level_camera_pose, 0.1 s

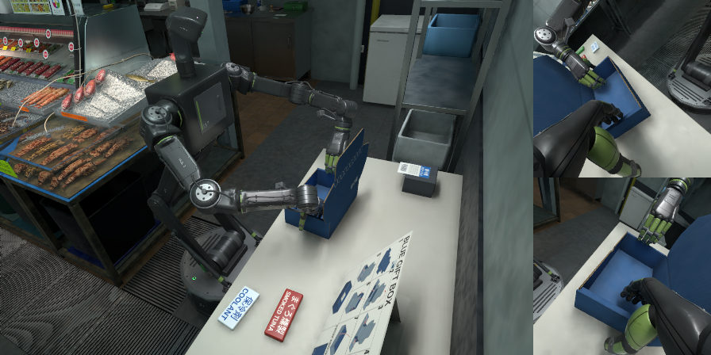R 85 827 836, -16 99 5, 55 5 83, 75, tips 15 1 124, 21 91 125, 4 92 125, -12 92 122, -28 94 108. L 218 769 1091, 11 98 14, 52 -18 84, 84, tips 15 3 125, 21 -98 126, 5 -93 124, -13 -98 121, -28 -99 105. Base. Camera 870, -4 60 80, 100 7 0
R521707459484599505555505583075t500500500i500500500m500500500r500500500l500500500 L554692523511598514552482584084t500500500i500500500m500500500r500500500l500500500 B500500500

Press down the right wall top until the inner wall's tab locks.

R522698459484599505555505583080t500498500i500503500m500503500r500503500l500502499 L555691523511598519551478583079t500498500i500502500m499498502r500502500l500502501
